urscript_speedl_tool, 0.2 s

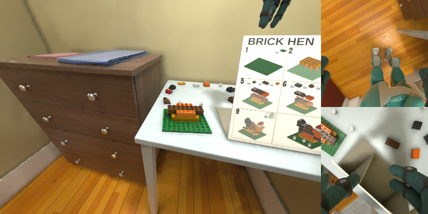R 308 -47 393, 0 100 1, 80 -1 60, 42, tips 0 -30 146, 12 29 147, -12 29 146. L -264 -134 -16, 0 100 0, 70 0 72, 126, tips 0 75 145, 12 -74 147, -12 -74 147. Base. Head -46 32. Camera 256, 0 53 85, 100 0 0

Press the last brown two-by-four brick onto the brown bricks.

speedl(in_tool([0.028, 0.168, 0.162, 0.03, 0.00, -1.18]), a=5) # right
rq_move(168) # right
set_thumb([0.000, 0.000, 0.000]) # right
set_index([0.000, 0.000, 0.000]) # right
set_middle([0.000, 0.000, 0.000]) # right
speedl(in_tool([0.000, 0.000, 0.000, 0.00, 0.00, 0.00]), a=5) # left
rq_move(0) # left
set_thumb([0.000, 0.000, 0.000]) # left
set_index([0.000, 0.000, 0.000]) # left
set_middle([0.000, 0.000, 0.000]) # left
set_base([0.000, 0.000, 0.00])
set_head([0.00, 0.00])
